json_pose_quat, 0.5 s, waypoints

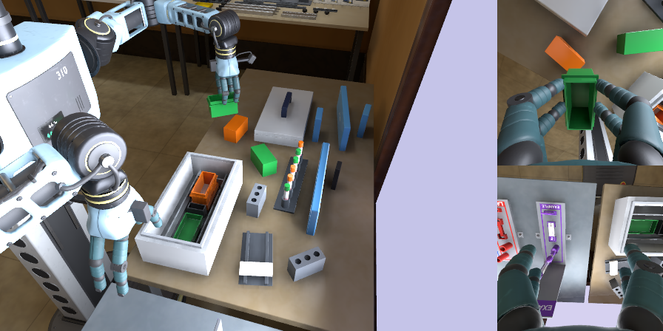R 381 -239 257, 0 0 -100, 0 100 0, 112, tips 19 -66 131, 19 66 131, -19 66 131, -19 -66 131. L 378 398 190, 0 1 -100, 49 -87 -1, 36, tips 19 26 130, 19 -27 131, -19 -26 131, -19 26 131. Base. Camera 641 -516 735, -16 73 -66, 98 21 0
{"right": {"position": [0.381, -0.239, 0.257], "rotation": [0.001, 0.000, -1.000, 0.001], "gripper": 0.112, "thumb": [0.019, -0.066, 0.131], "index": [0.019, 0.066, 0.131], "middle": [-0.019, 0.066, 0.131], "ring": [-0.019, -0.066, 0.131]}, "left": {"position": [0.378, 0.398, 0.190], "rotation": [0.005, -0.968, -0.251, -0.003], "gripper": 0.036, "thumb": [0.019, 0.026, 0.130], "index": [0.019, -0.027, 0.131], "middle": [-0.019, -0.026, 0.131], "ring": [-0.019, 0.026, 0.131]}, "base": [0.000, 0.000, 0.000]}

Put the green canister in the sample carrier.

{"right": {"position": [0.381, -0.240, 0.257], "rotation": [0.000, 0.000, -1.000, 0.000]}, "left": {"position": [0.377, 0.185, 0.191], "rotation": [0.002, -0.851, -0.525, -0.002], "gripper": 0.022, "thumb": [0.019, 0.013, 0.126], "index": [0.019, -0.004, 0.123], "middle": [-0.019, -0.004, 0.123], "ring": [-0.019, 0.005, 0.123]}}
